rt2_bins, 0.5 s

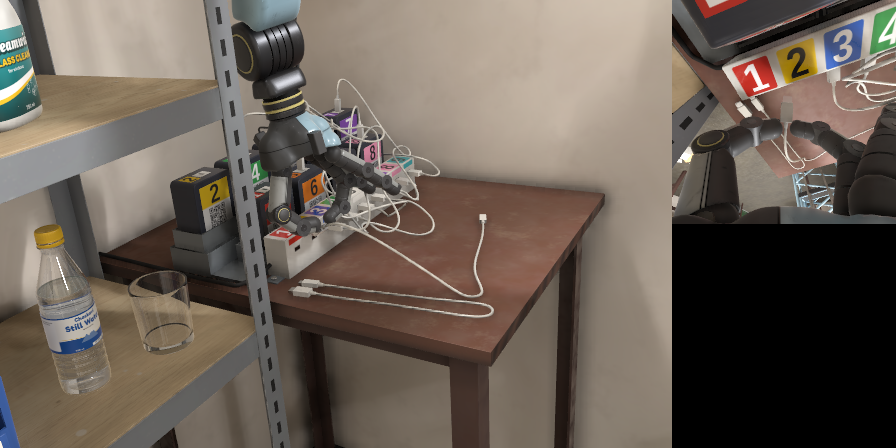R 670 -50 81, -19 -4 -98, -45 -88 13, 8, tips 0 -14 157, 30 124 158, 0 18 160, -30 126 156. Base. Camera 191 823 484, 43 -82 -37, -90 -43 -9

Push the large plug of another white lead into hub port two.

0 150 126 133 129 109 129 255 128 128 128 128 128 128 128 128 128 128 128 128 128 128 128
